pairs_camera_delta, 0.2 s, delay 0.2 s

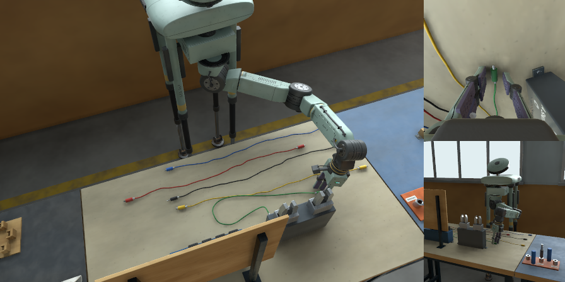R 417 189 1175, -13 65 75, -4 75 -66, 34. Base. Camera 1099, -4 -59 -80

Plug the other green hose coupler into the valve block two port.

position x=+0 y=-4 z=-5 rotation rx=+0.1 ry=+0.1 rz=-0.2 grip=+1 | base forward=+0 left=+0 turn_left=+0.0
